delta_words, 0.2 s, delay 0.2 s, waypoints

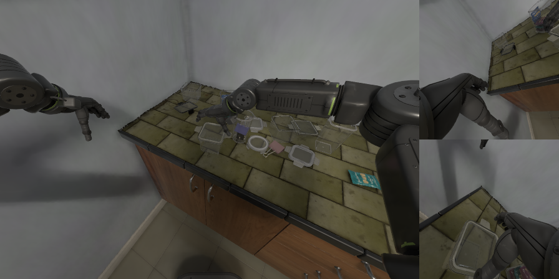R 12 385 446, -5 100 5, -84 -7 53, 81, tips 13 -29 92, 18 107 93, 4 107 94, -10 108 90, -25 103 72. L -328 292 349, 0 100 0, 0 0 -100, 81, tips 13 10 103, 18 -89 104, 3 -90 105, -11 -90 102, -24 -88 86. Base. Head 0 45. Camera 486, 0 71 71, 100 0 0

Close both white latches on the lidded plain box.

R right 3 up 1 near 1 ccw 16 tipleft 2t500500499i500500499m500500500r500500500l500500501 L left 1 tipaway 0 B500500500
